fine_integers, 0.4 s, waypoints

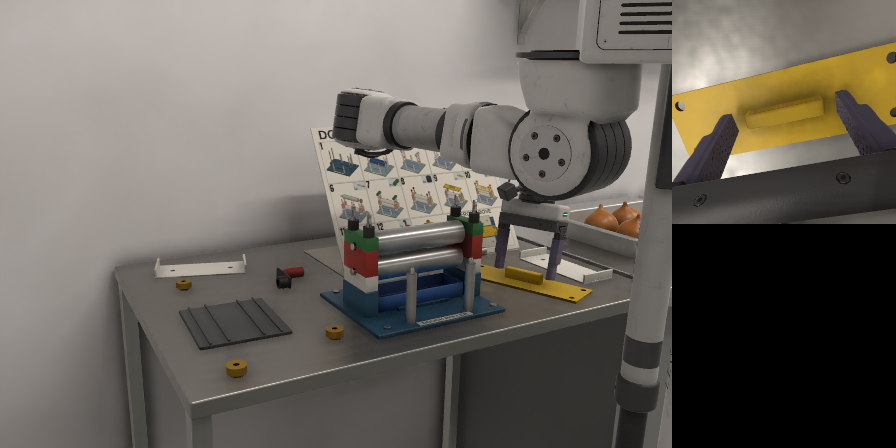R 284 -390 30, 9 19 -98, 91 -41 0, 89. Base. Camera 266 776 400, 30 -92 -25, -95 -31 0
28423,-39037,3034,-25316,-16369,-2717,8879,0,0,0

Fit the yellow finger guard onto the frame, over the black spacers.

28464,-39036,2186,-25324,-16385,-2703,4879,-6,2,1
